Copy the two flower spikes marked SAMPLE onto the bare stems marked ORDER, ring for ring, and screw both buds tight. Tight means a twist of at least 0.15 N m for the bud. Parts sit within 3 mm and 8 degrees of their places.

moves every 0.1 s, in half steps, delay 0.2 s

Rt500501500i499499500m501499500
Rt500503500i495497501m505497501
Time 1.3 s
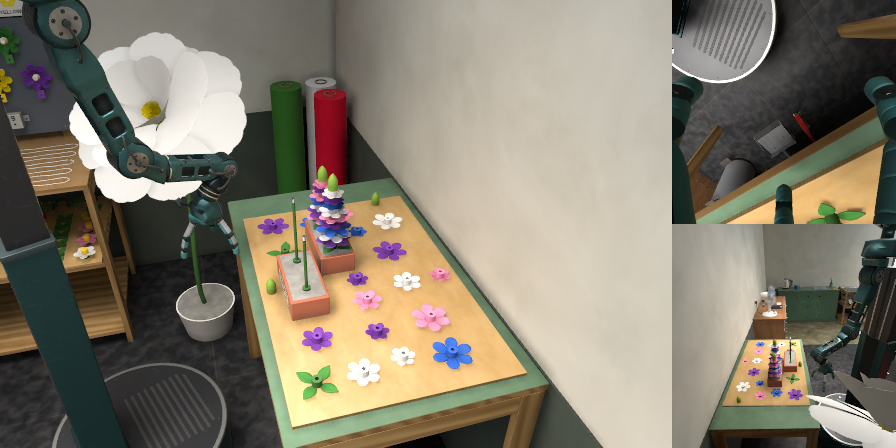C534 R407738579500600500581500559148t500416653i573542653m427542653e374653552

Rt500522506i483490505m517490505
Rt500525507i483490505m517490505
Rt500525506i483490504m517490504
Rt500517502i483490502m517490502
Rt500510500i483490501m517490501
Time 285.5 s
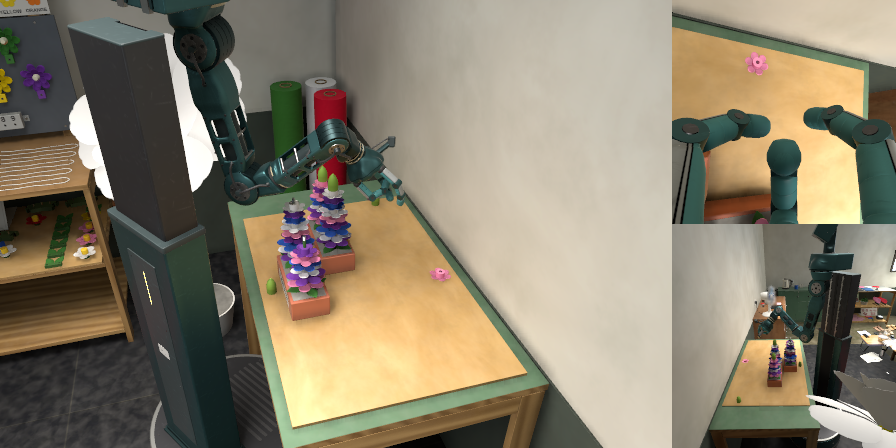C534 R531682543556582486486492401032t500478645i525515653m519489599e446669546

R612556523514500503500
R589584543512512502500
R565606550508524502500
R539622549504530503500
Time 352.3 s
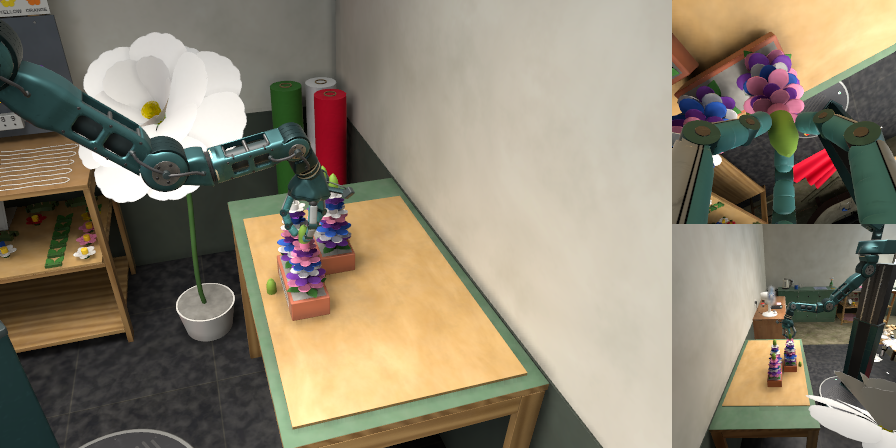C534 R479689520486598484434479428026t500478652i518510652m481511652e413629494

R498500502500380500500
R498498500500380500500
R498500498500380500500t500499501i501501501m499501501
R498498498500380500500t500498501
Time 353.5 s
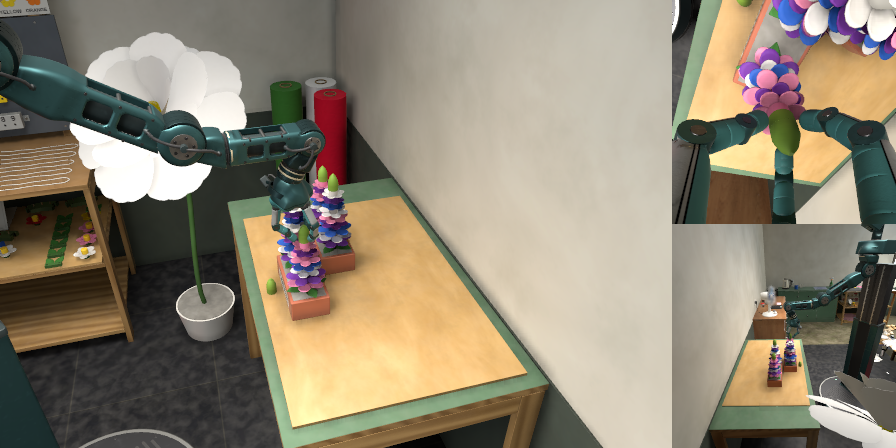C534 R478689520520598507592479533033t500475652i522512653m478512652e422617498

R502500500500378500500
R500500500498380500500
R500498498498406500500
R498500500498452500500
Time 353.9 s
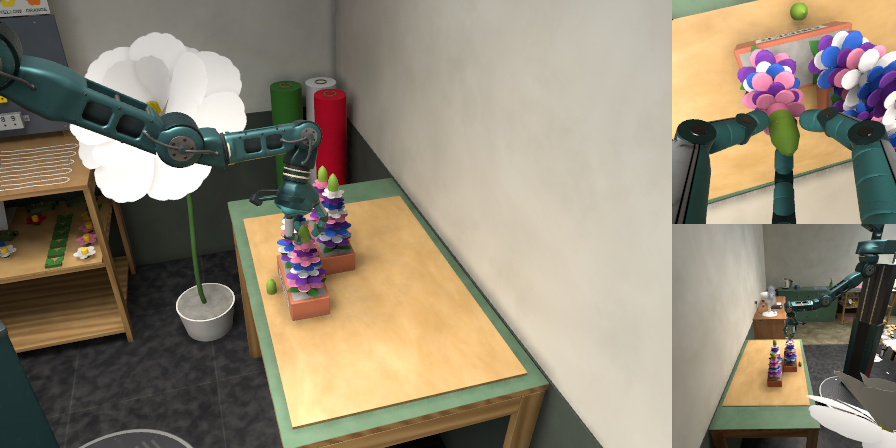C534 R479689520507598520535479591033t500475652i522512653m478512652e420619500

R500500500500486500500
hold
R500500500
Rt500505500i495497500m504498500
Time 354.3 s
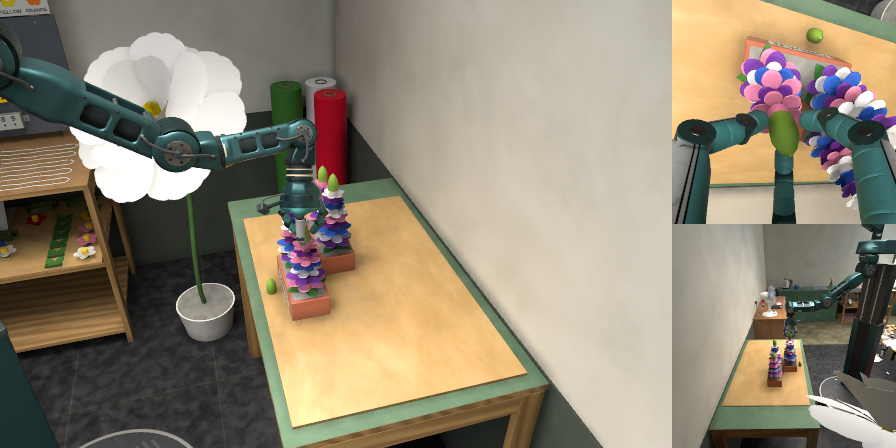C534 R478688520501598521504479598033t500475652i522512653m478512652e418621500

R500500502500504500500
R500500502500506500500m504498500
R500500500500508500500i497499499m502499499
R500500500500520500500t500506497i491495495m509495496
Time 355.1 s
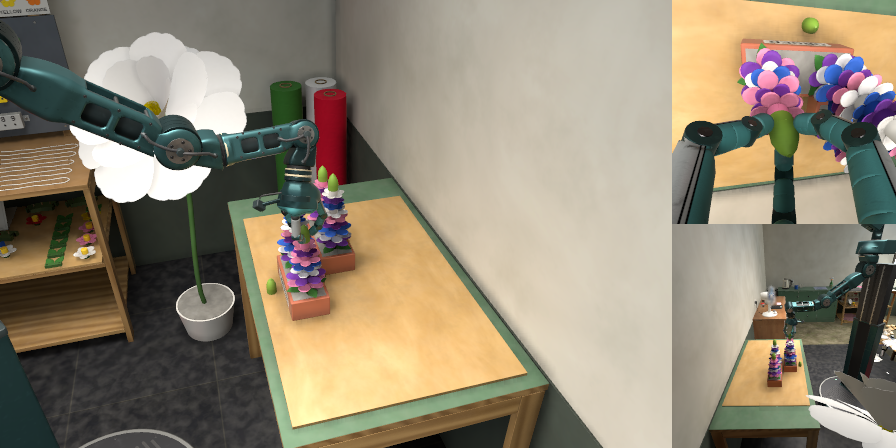C534 R478689520506598520526479594022t500481651i516509652m483510652e419620500

R499498504500620500500
R499498504502620500500
R502498502502620500500
R502498502500620500500t500512495i485491492m515491492
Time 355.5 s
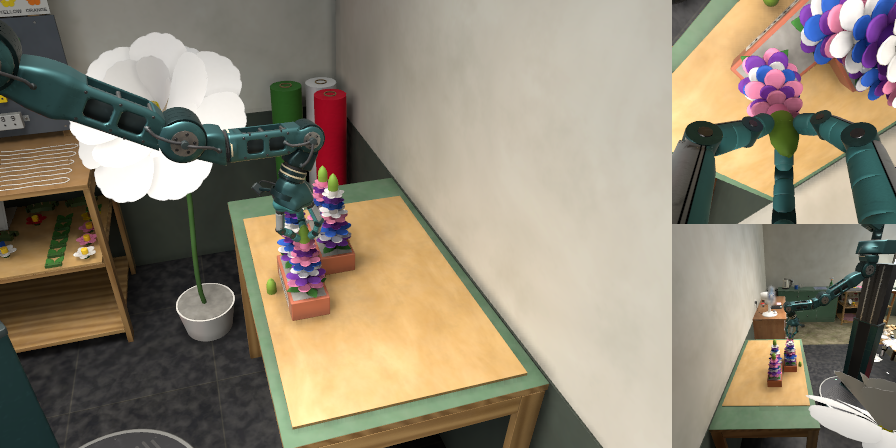C534 R478689520517598512580479557021t500481652i516509652m483510652e422616500

R502498502500618498500t500514494i483490491m517490491
R504498503500620498500m517490490
R504498501502622498500
R504498501502622500500i485491491m518489489
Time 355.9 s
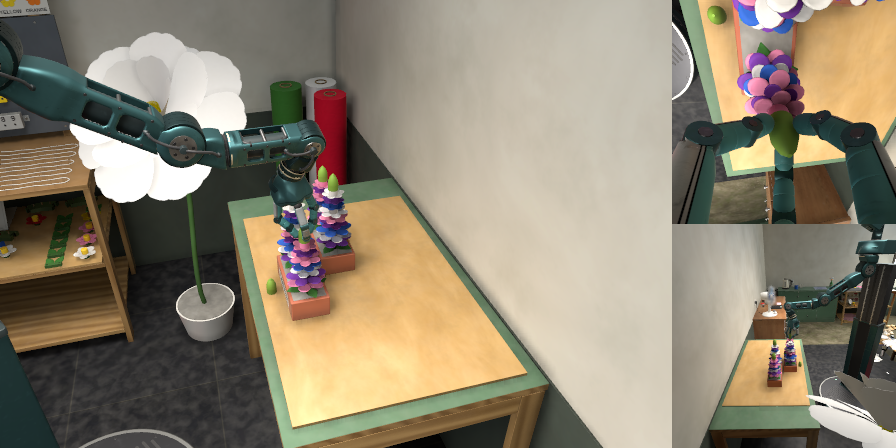C534 R478689521520598495595479478021t500481652i516509652m483510652e422618498

R502500498502622500500t500513494m517489490
R502500498500622500500i486492492m517489490
R500500498500620500500
R500502498500620500500
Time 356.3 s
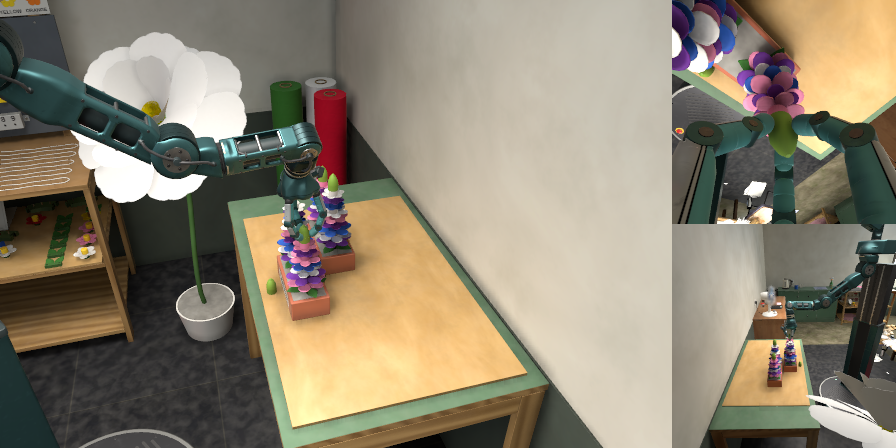C534 R479689521507598481536479409021t500481652i515509651m482510652e419622495

R500502498498622500500
R500502498498622500500
R498502498498622500500m518488489
R498502500500596498500m519488489
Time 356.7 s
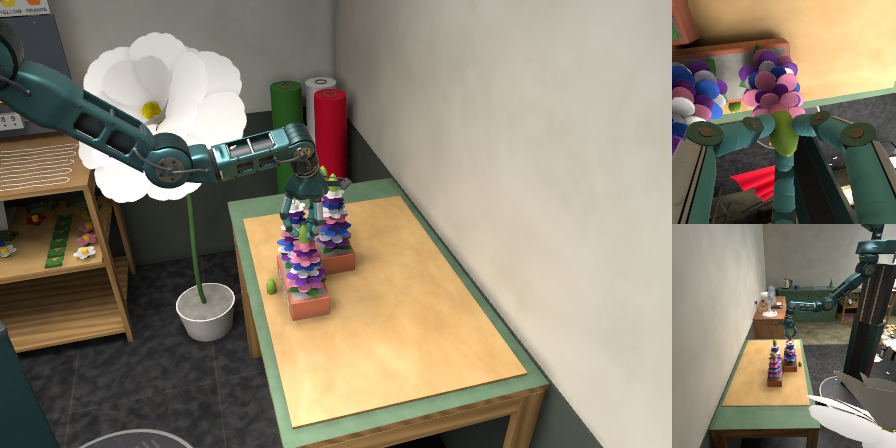C534 R479688521490598482456479413021t500482651i515509651m482510652e415627494

R498502500498550498500m519488489
R498502502498516500500i485491492m519488489
R500500502500500500500m518488489
hold
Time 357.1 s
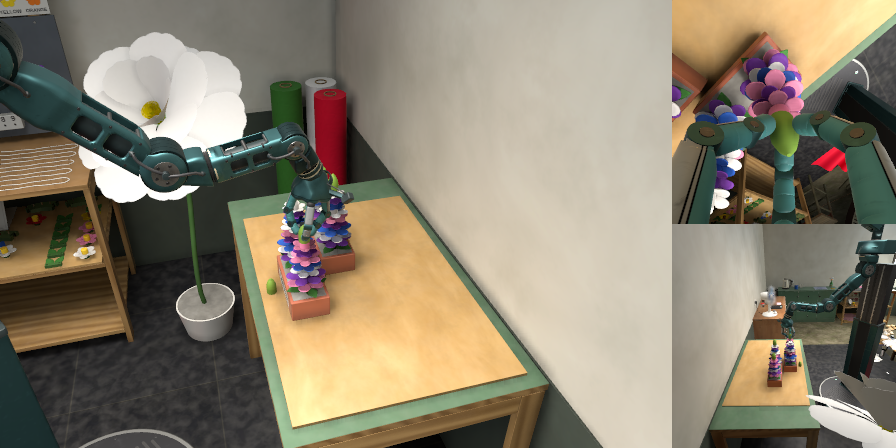C534 R479688520483598490417480447021t500482651i515509651m482510652e413629494

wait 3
Rt500510495i485493493m517489490
R500500502498500500500t500505498i493496497m509494496
R500500502498494500500t500499500i499500500m500500501
R498502502498474502500i501500500m499500500
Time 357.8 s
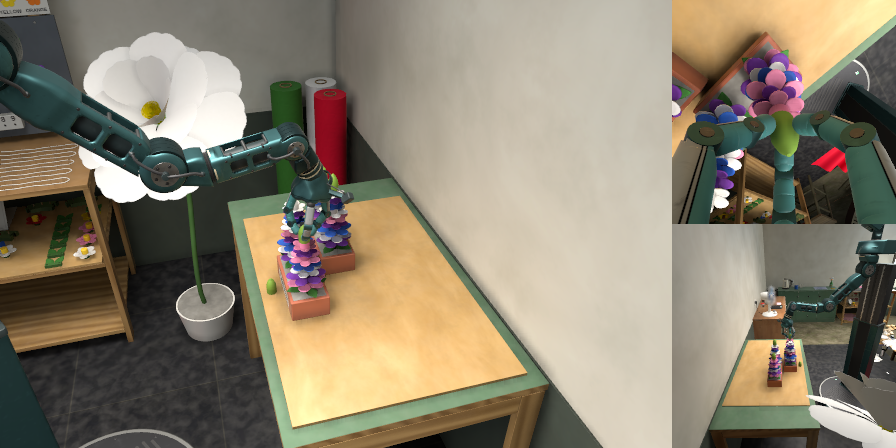C534 R479688520483598490418481446021t500482651i515509651m482510652e413629494

R496502501498454502500t500498500i501501500m499501500
R496504501498440502500t500498500i501501499m498501499
R496504501498434502500t500497500i502501500m497502500
R496502501498432502500t500497500m498501500
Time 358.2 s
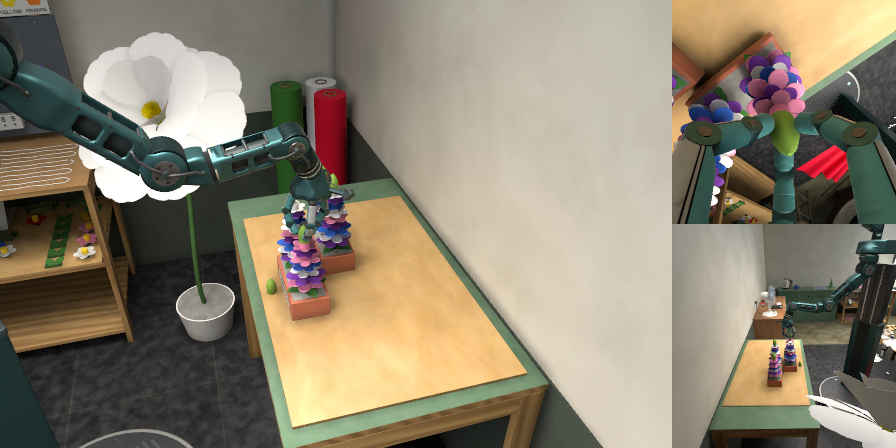C534 R479688521485598486428480433025t500481652i517510652m480511653e413629494

R496502501500436500500t500498500i502501500
R498500502500460500500
R500500500
R500500500500498500500t500499500i501501500
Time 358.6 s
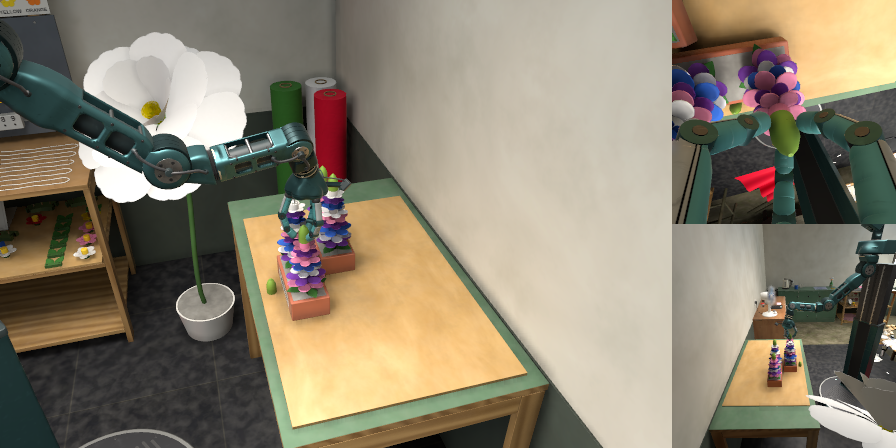C534 R479689521493598480467479408030t500477652i519511652m478512653e415628494

Rt500498501i502501501
hold
hold
hold
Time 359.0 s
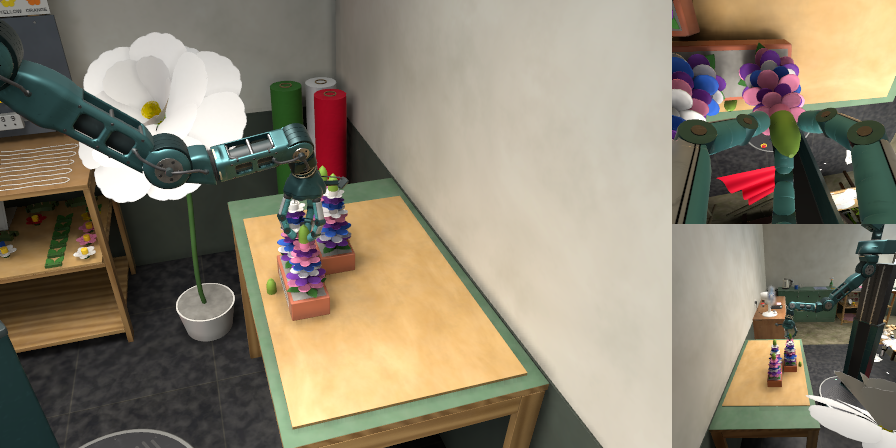C534 R479689521494598480473479406032t500476652i521512652m478512653e415627494

hold
R502502498
hold
R500500500
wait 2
R500500500500502500500t500505500i495497500m505497500
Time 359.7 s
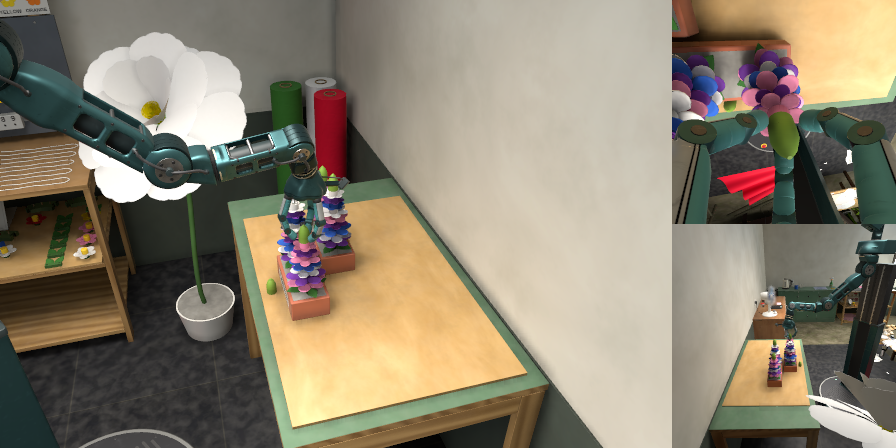C534 R479689521494598480473479406033t500475653i521512653m478512653e415627494

hold
R500500500500504500500t500505500m505497500
R500500500500506500500t500503499i496498498m504498498
R500500500500514500500t500508497i490494495m510494495
R502500500500522500500t500513494i484491491m516491491
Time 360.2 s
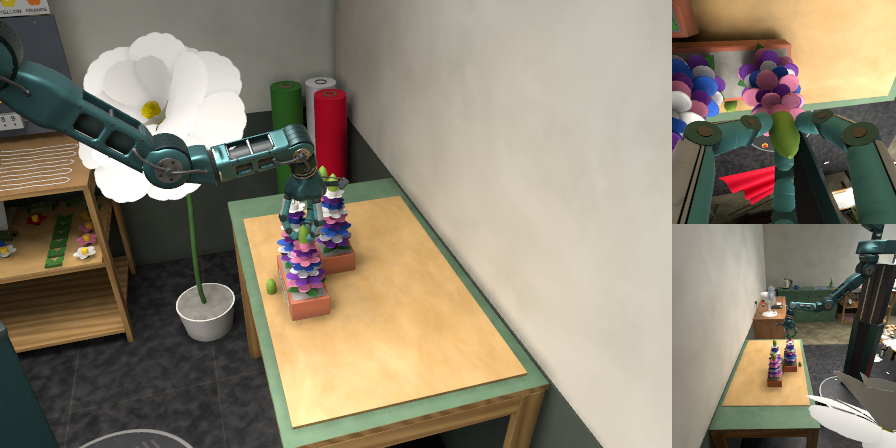C534 R479689521494598480471479407025t500479653i518510653m482510653e415627494

R502500500500528500500t500512494
R502500500500532500500i486492492m514492492
R502498500500534500500t500510495i486492493
R500498498500536500500t500511495i485491492m515491492
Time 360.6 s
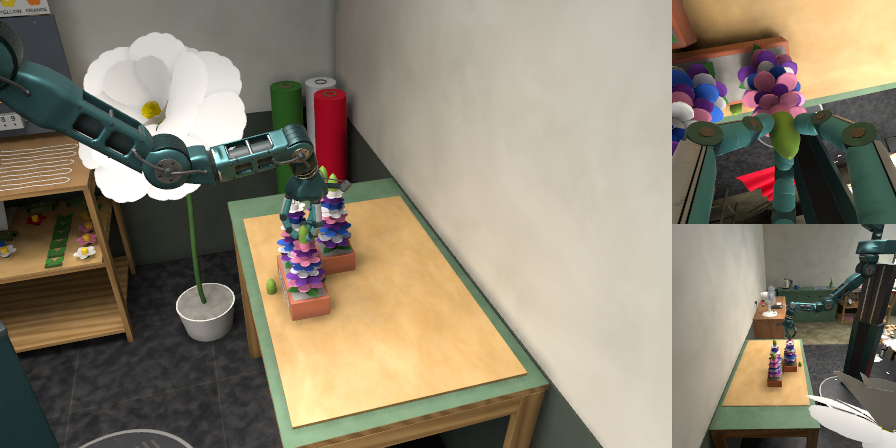C534 R479689521491598481461479410022t500481652i516510652m483510652e414628494

R500498498500534500500t500512494i484491491m517490490
R498500500500534500500i484491491m518489489
R498500502498534500500i485492492m518490490
R500498502498536500500m519489489
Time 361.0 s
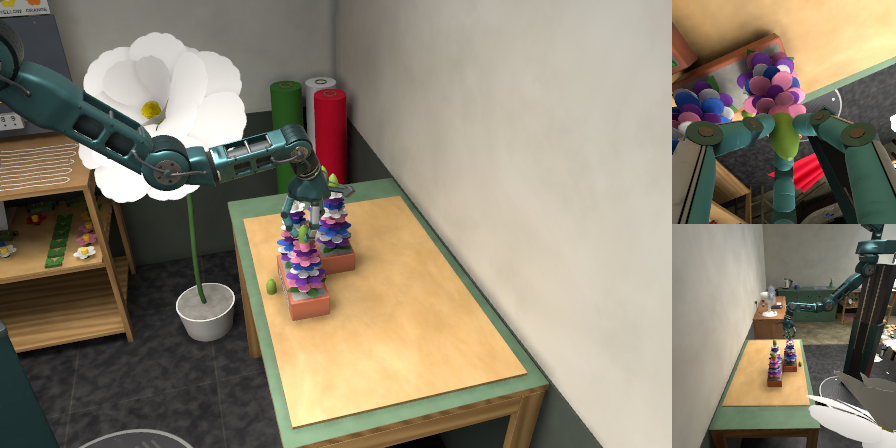C534 R479689520486598484439479424021t500481651i515509651m482510652e414628494

R500498502500536500500t500514494i484491491m520489489
R500498502500534498500t500515493i483491490m520488488
R500498502500522498500
R500498502500510500500t500514494i483491491
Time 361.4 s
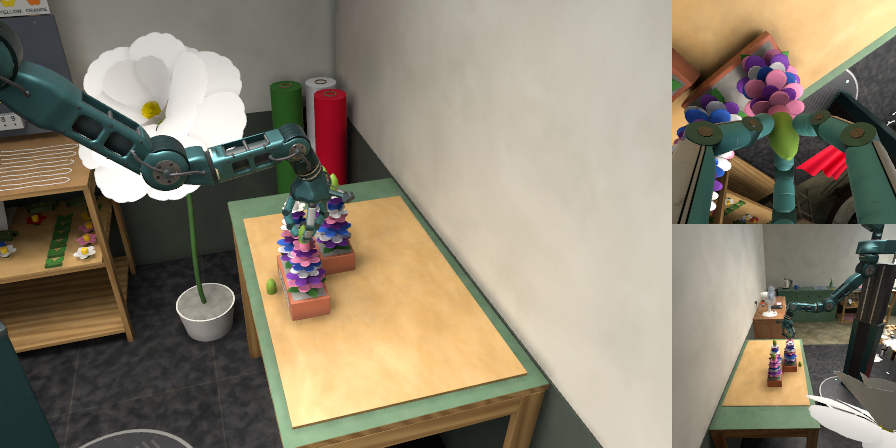C534 R479689520483598486425478438021t500481651i515509651m483510652e413629495

Rt500513494i484491491m519488489
hold
Rt500510496i488494494m514491493
Rt500503499i496498498m505497498
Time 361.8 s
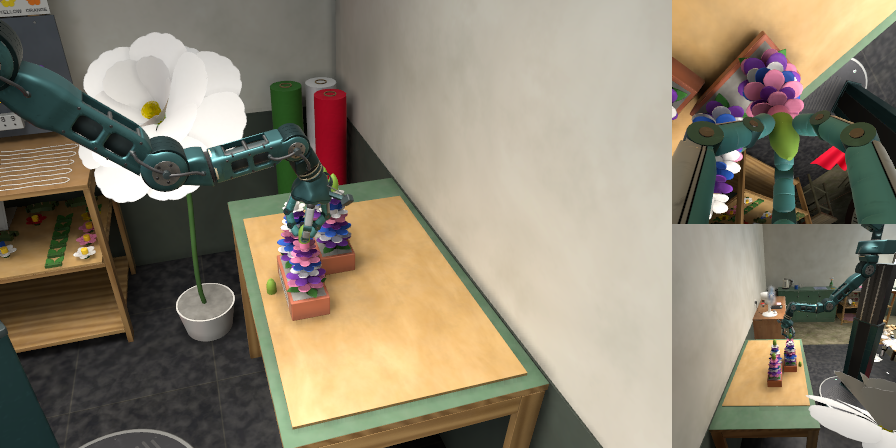C534 R479689520482598489418479447021t500482652i515509651m483510652e413629495

Rt500499500i501500500m499500500
Rt500499500
Rt500498500i501500500m499501500
Rm499501500
Rt500498499i500500499
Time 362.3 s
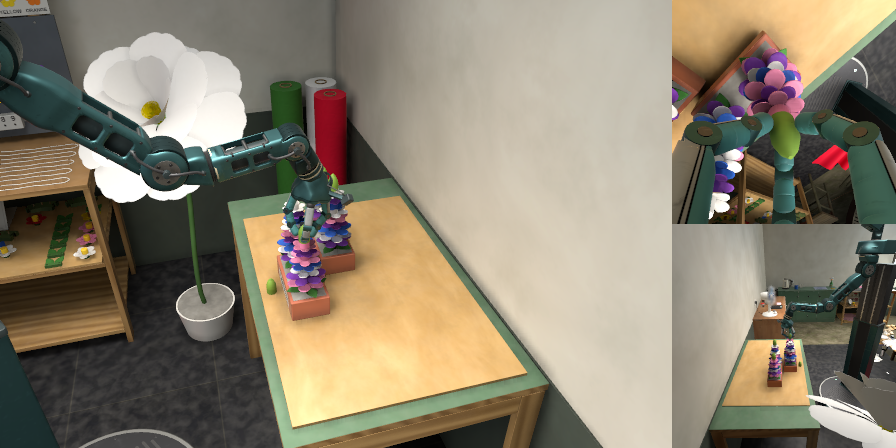C534 R479689520482598489417479448024t500480652i518510652m481511653e413629495

Rt500499499
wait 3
R500476500t500496501i504503500m496502500
R496448501500498500500t500495501i506503500
R480422506500486502500t500495501i505503501m496502500
R459416512497470504500
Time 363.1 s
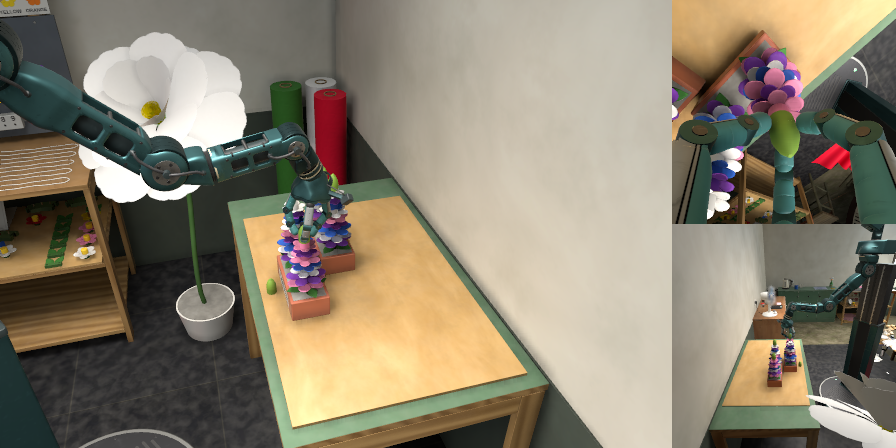C534 R479689521482598489417479448027t500478651i519511651m480511653e413629495

R437438518495452503500
R423470519495438503500
R421496517495432503500
R427506516495432503500
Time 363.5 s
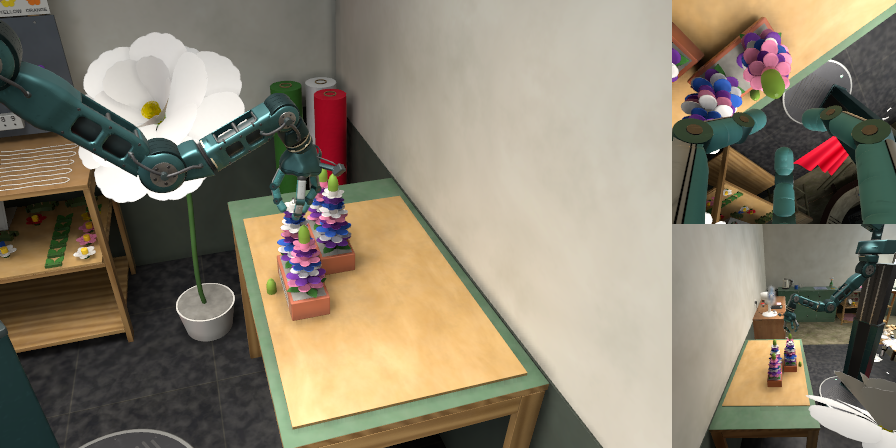C534 R472673523484597484429478433038t500473652i524514652m476514653e410631496

R434516515496432501500
R442522513498432502500
R449530512498432502500
R456534514496434499500
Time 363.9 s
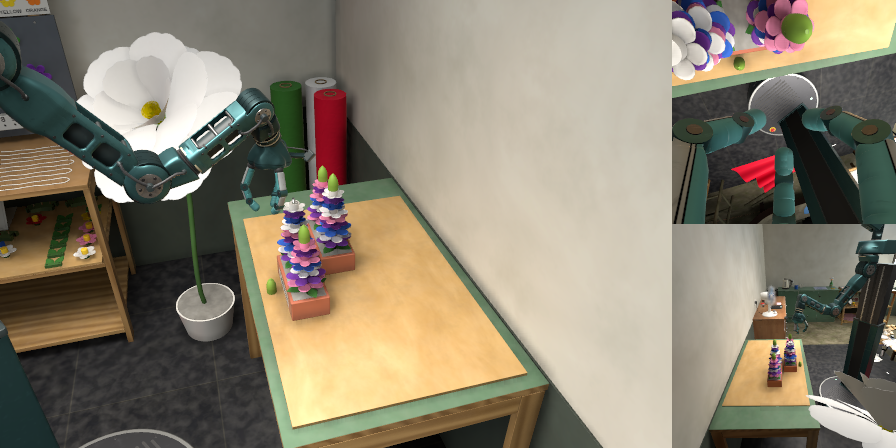C534 R457673526494597475468475409038t500473652i524514652m476514653e401638496

R465538513496438499500
R473536511498444500500
R482530509498456500500
R489524506498470500500
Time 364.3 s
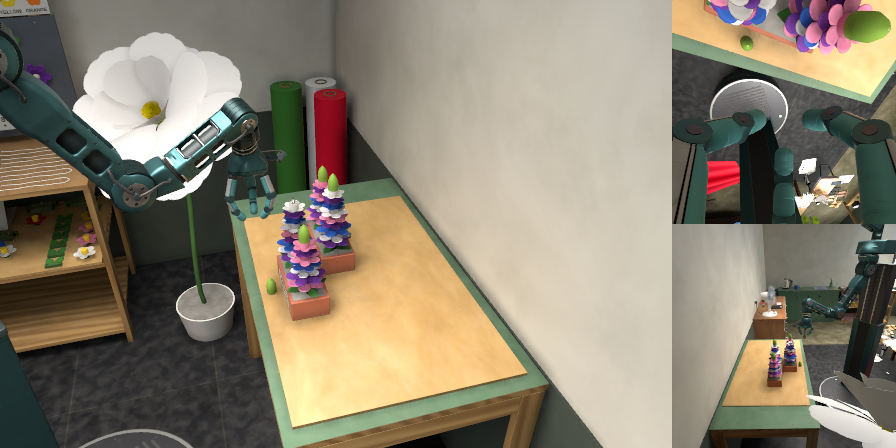C534 R449679528505596473508472404038t500473652i524514652m476514653e393642495

R495512503500484500500
hold
hold
R500502500
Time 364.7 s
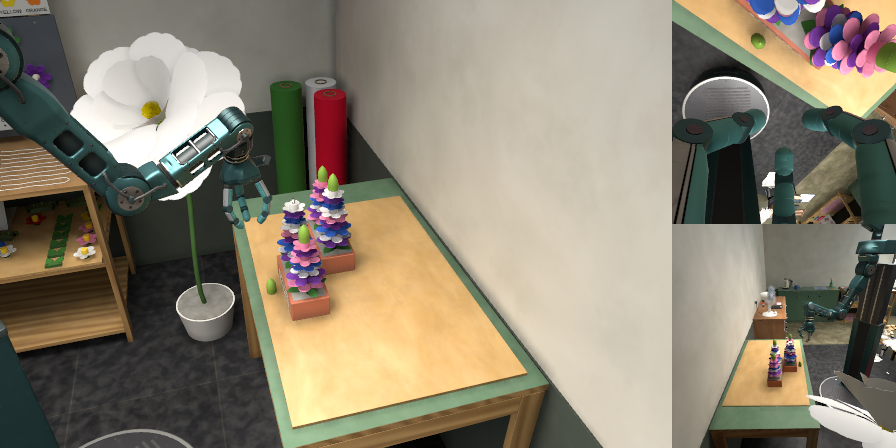C534 R445685530514596474535471411038t500473652i524514652m476514653e390644495

R500510500e500510500
R500526500e500526500
R500542500e498540500
R500552500e498546500
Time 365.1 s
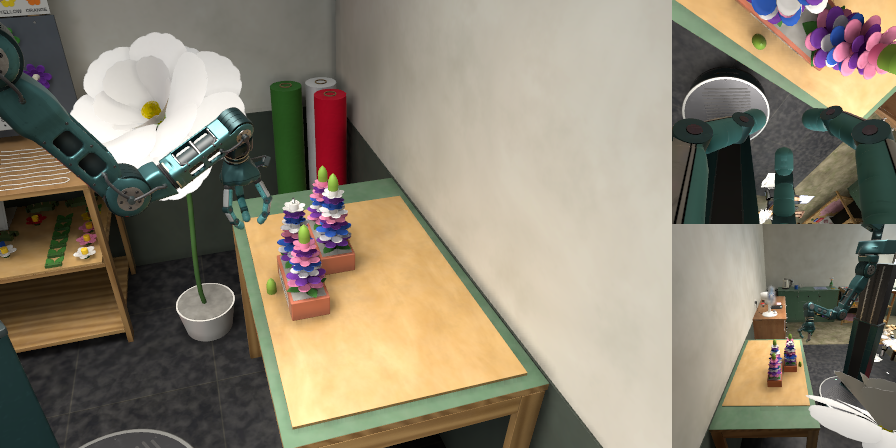C534 R445685530514596475536471411038t500473652i524514652m476514653e390644495

R500554500e496546499
R500546500e498544500
R500540500e500542500
R500532500e502542500
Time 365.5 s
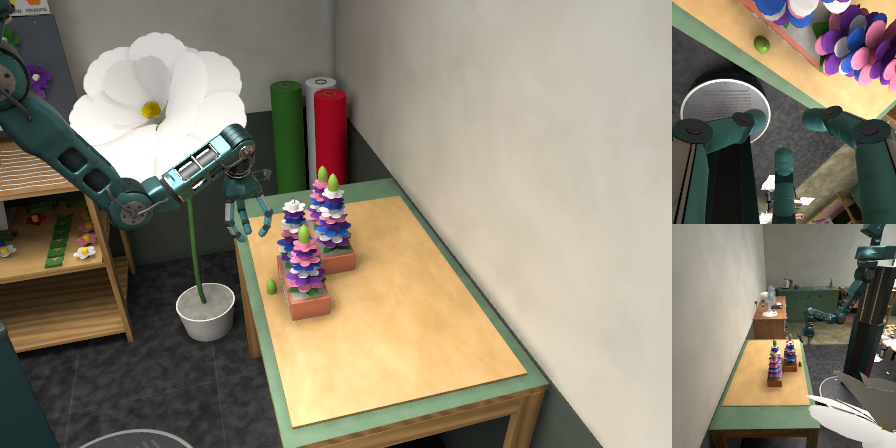C534 R445696530514596475536471411038t500473652i524514652m476514653e390653495

R500518500e502530502
R500504500
hold
hold
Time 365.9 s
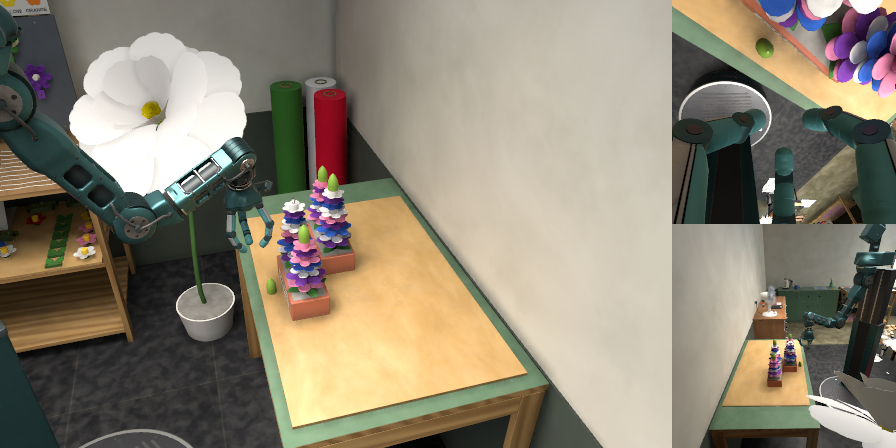C534 R445702530514596475536471411038t500473652i524514652m476514653e390661495

hold
R496510501498490500500
R493520503498478500500
R491530506498464498500
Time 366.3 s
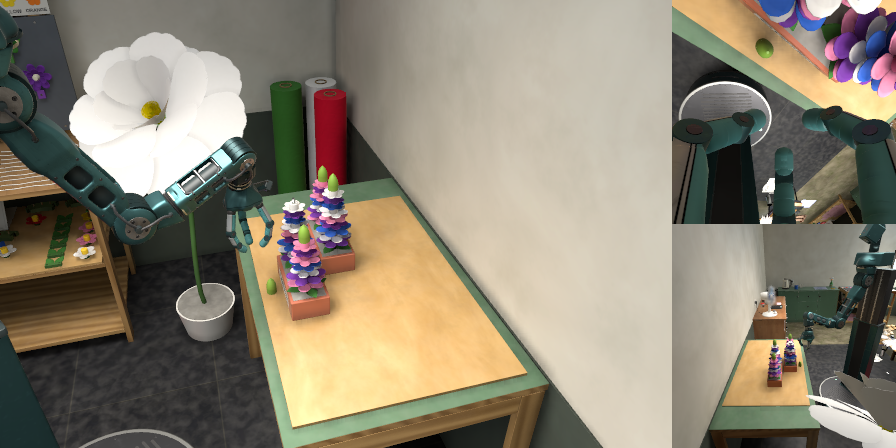C534 R445702530514596475536471411038t500473652i524514652m476514653e390661495

R489538506498454498500
R491544506498446498500
R492544509498442498500
R498544510498440498500
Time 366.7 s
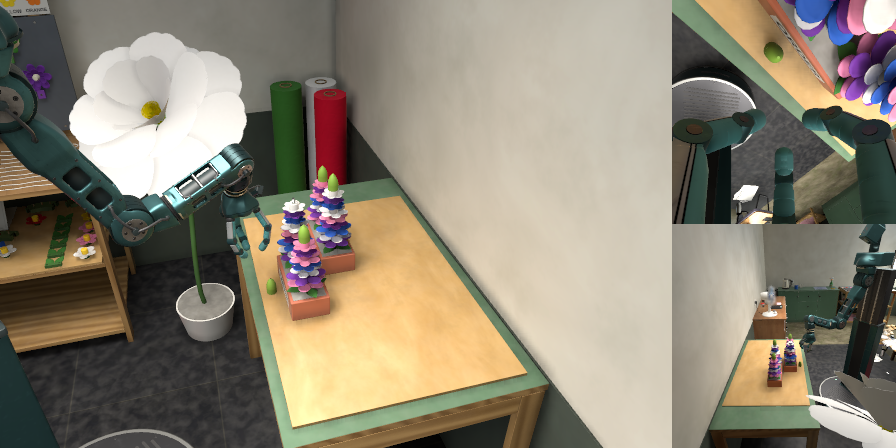C534 R444708531520595477555470422038t500473652i524514652m476514653e388662494

R504542509500438498500
R513534509500438498500
R519528508500440498500
R527524510500440500500
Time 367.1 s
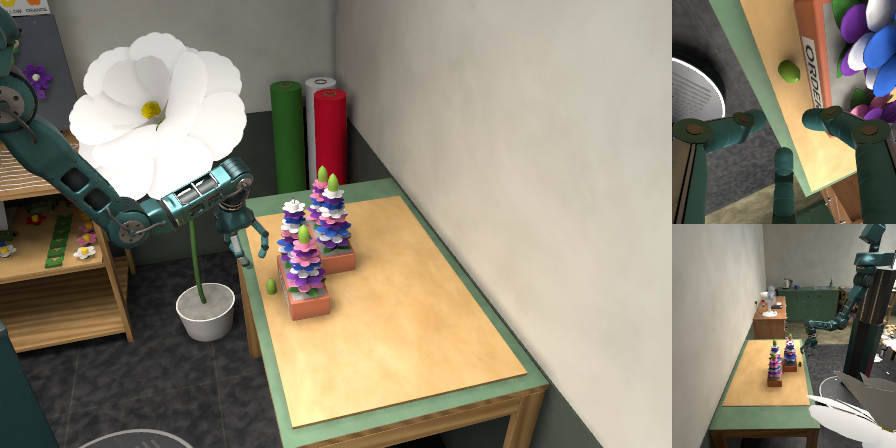C534 R443717533530595487582468452038t500473652i524514652m476514653e386663494

R531520508500440502500
R531516506502444502500
R530518504502452502500
R522524502502464502500
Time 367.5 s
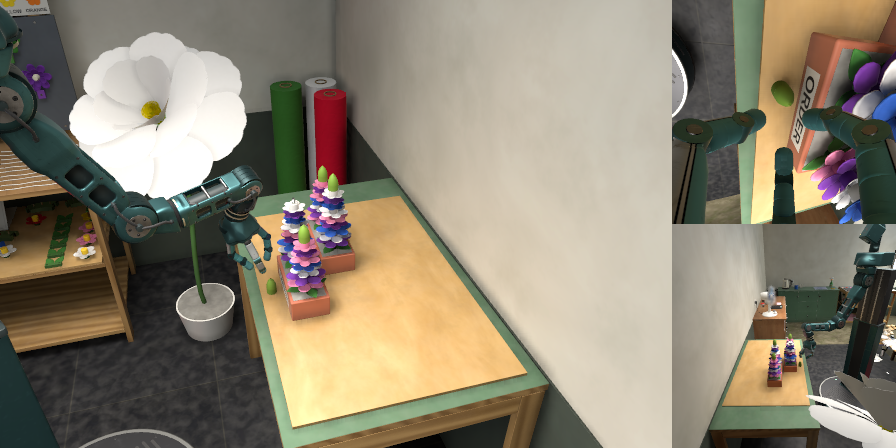C534 R448722535532595501594468491038t500473652i524514652m476514653e391660496

R514526501500476502500
R506518499
hold
hold
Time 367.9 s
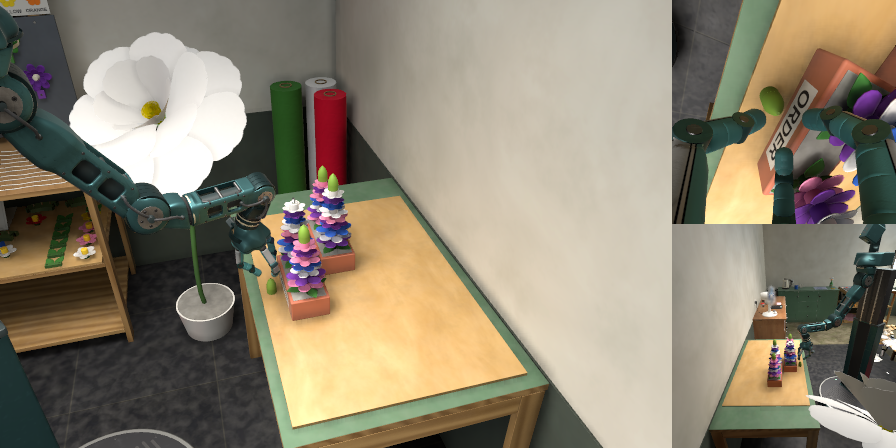C534 R453726535529595510594470515038t500473652i524514652m476514653e397657498

hold
R500516500t500501500i499499500m503498499
R502534502t500506498i492495497m509495496
R500546502502500500500t500501500i498499500m503498499
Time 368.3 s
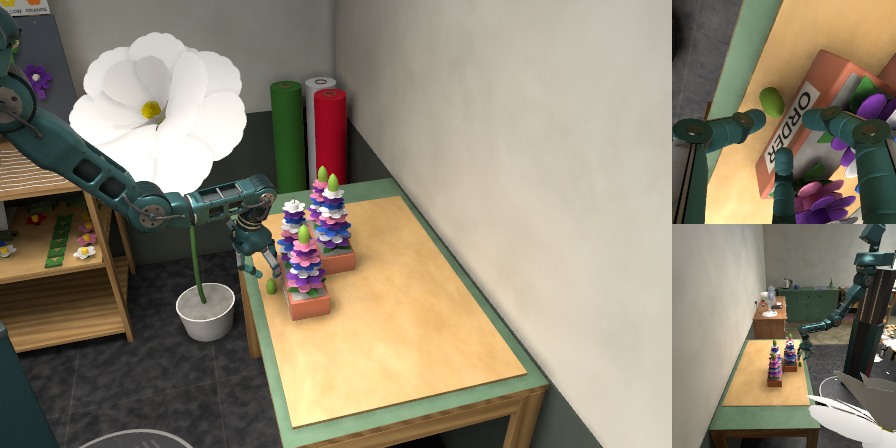C534 R453728535529595510594470518038t500473652i524514652m476514653e398656499

R500550502t500506498i492495497m508495497
R500546500t500498501i502501502m496502502
R500534498t500499501
R500518498
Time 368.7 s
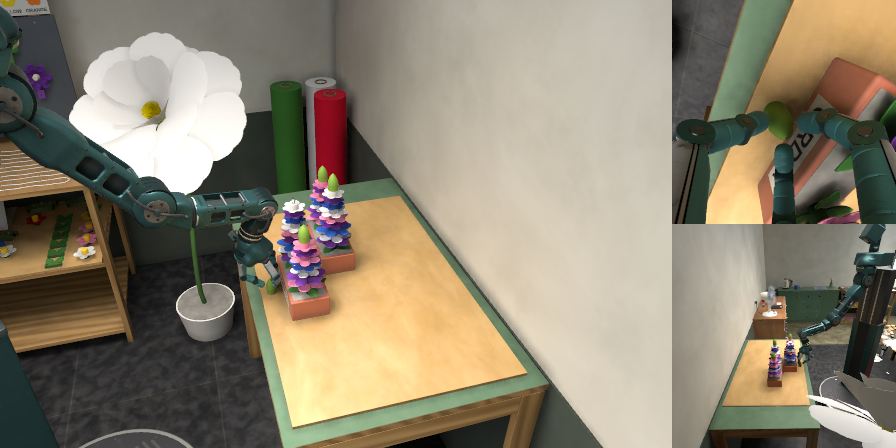C534 R453738536529595511594470518026t500477651i518511651m483510650e400654500

hold
Ri501501500
R500500500
hold
hold
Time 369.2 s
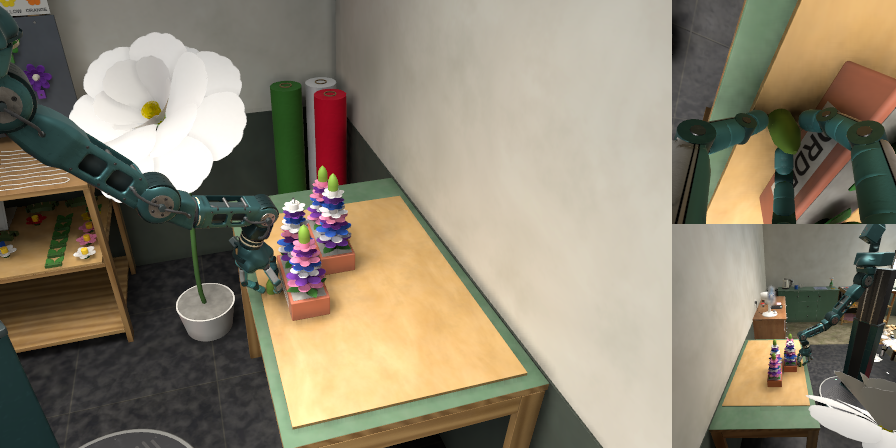C534 R453741535529595511594470518033t500475652i521512653m478513652e402652501

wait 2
Rt500505500i495497500m504498500
hold
Rt500505500m504497500
Rt500501499i498499499m501499499
Rt500504498i494496497m505497497
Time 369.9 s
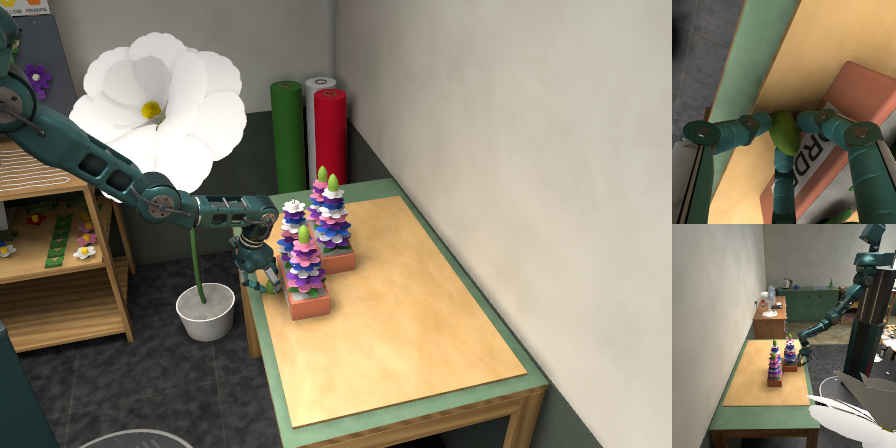C534 R453741536529595511594470518026t500479653i518511653m481511652e402652501

Rt500508496i489494494m510495495
Rt500509496i488493494m511494495
Ri489494495
Rt500508497i490494495
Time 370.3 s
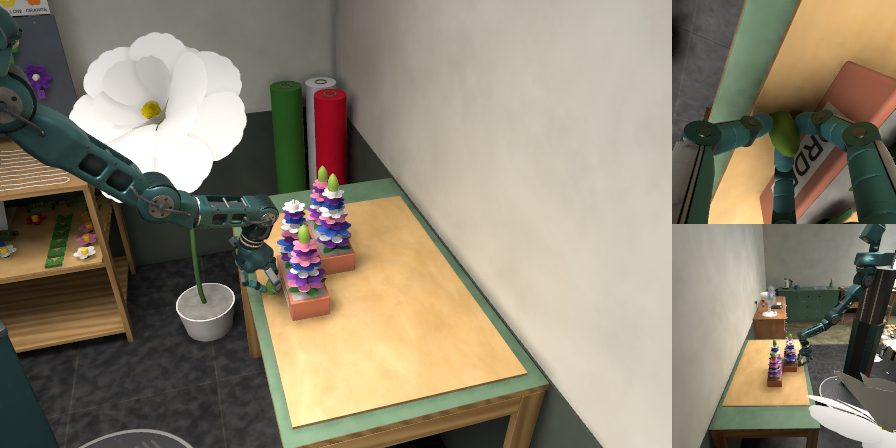C534 R453741536529595511594470518023t500480652i517510652m483510651e402652501

Rm509495496
hold
R495490503
R486472509
R466458518500504500500
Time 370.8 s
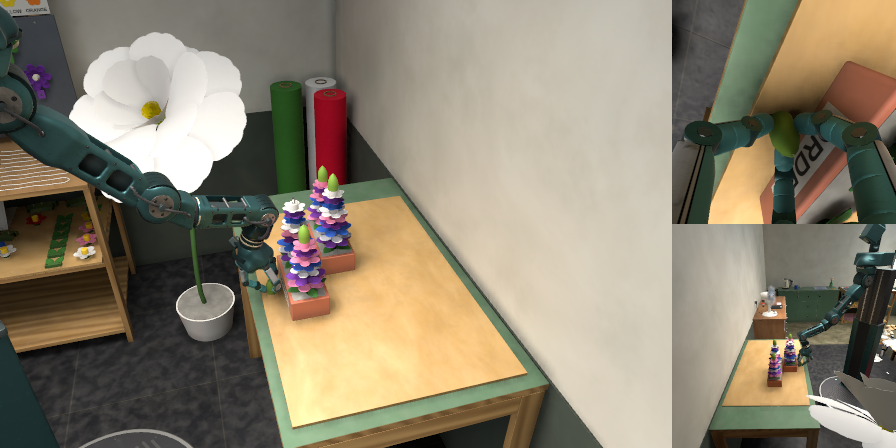C534 R453741536529595511594470518022t500480652i517510652m483510651e402652501

R439454528500510498500i489494495m510494496
R432460531498514498500t500510496i488493494m512493495
R450468526498516498500t500511495i486492493m513492493
R474478519500512498500t500512495m514492493
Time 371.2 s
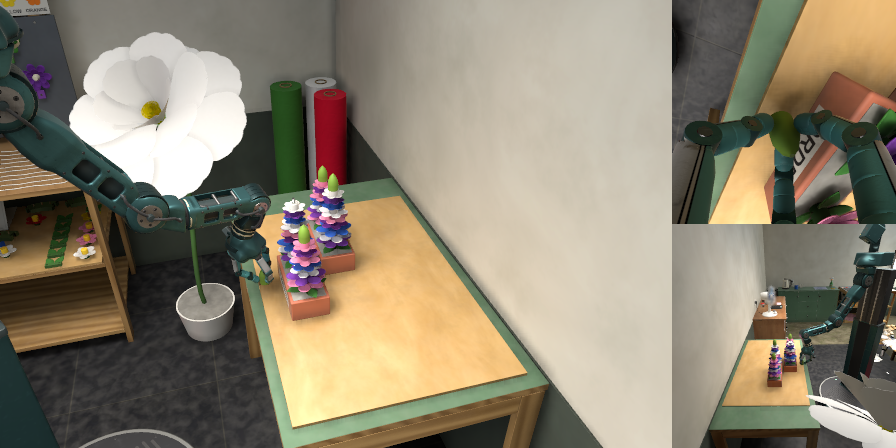C534 R447734539530595510594469514022t500480652i517510652m483510651e393658499

Rt500509496i488493494m511493494
Rt500507497i490494496m509494496
hold
hold
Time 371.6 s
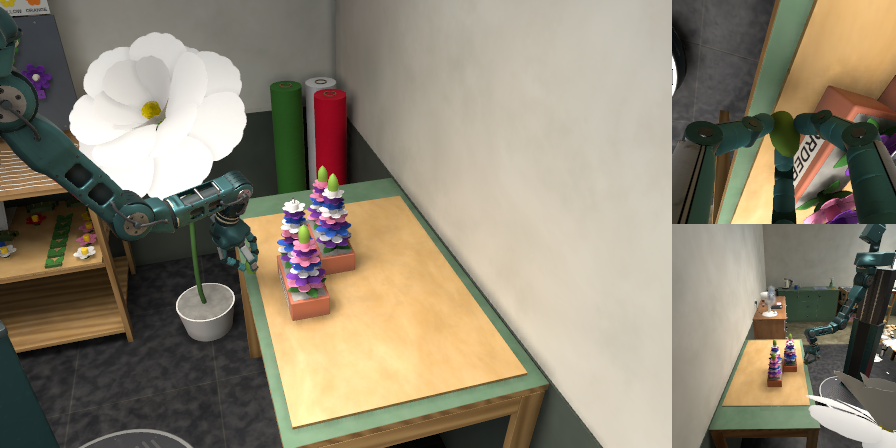C534 R440729543532594507594467507022t500481652i516509652m483510651e387661498

R498494500i490494495
R498482500e500482500
R500466500e500462500
R502452500e502452500
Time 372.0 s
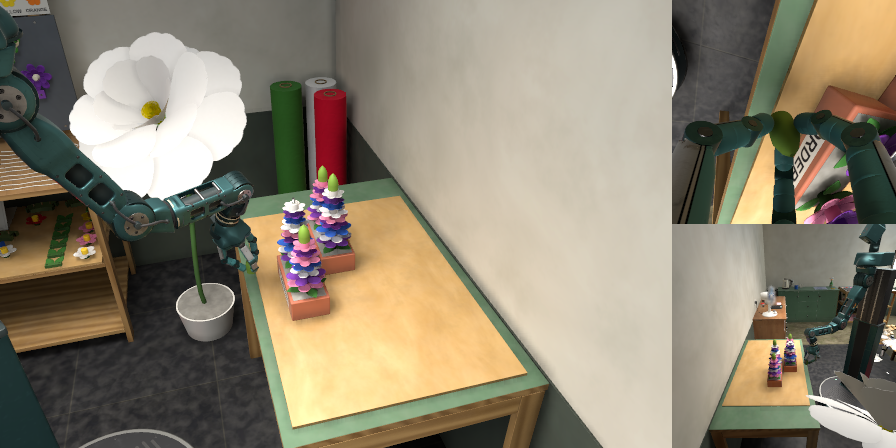C534 R440729543532595508594468507022t500481652i517510652m483510652e387661498

R500446500e500456500
R498448500e500458500
R500454500e500456500
R500464500e502456500
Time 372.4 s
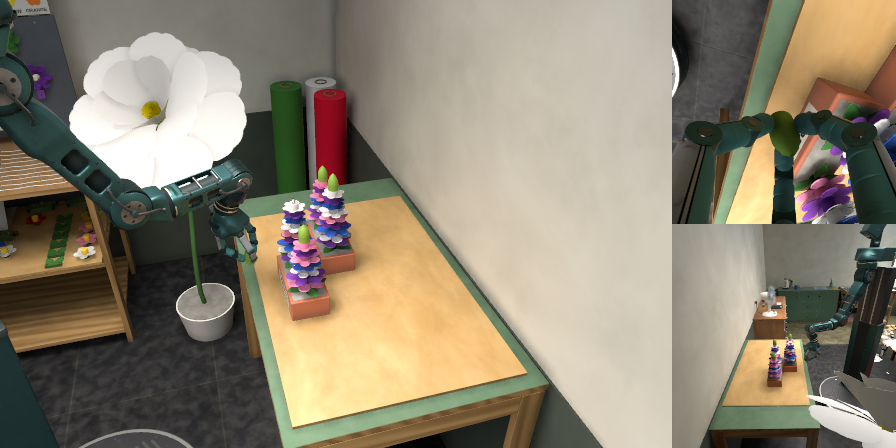C534 R440721543532595508594468507022t500481652i517510652m483510652e387653498

R500476500e502460502
Re502480500
hold
hold
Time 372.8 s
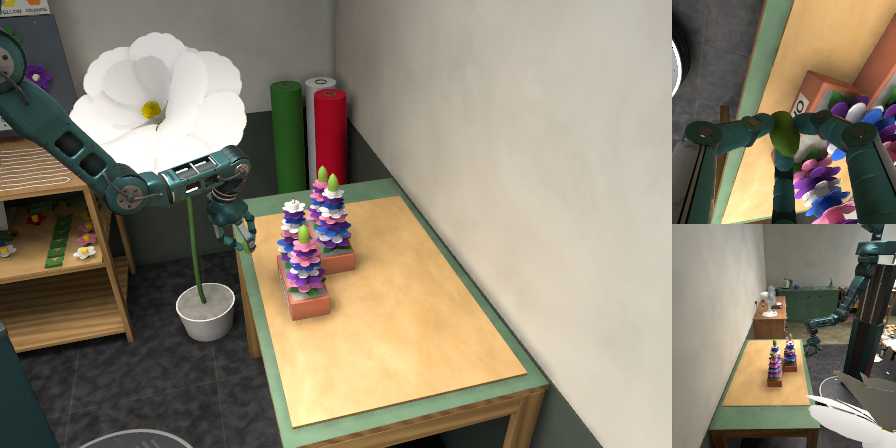C534 R440712543532595508594468507022t500481652i517510652m483510652e387644498

hold
hold
R498484510500512500500
R498466522500522500500
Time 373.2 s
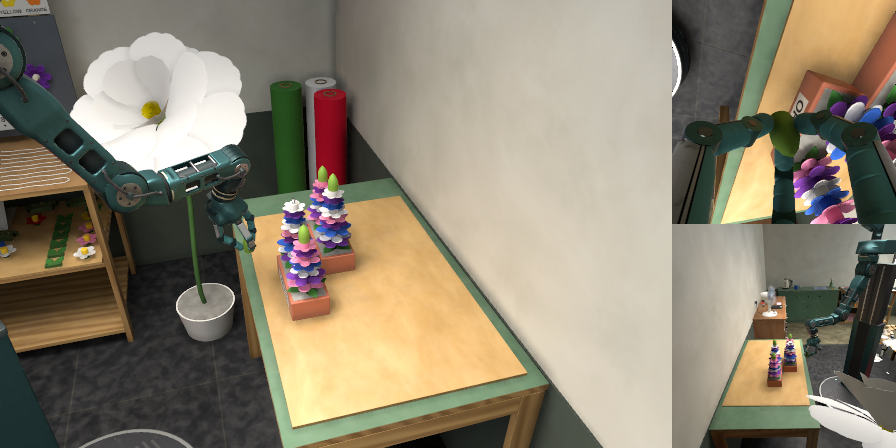C534 R440712543532595508594468507022t500481652i517510652m483510652e387644498

R509444535500534498500
R522430541500546500500
R539416549502554500500
R551410551502556502500
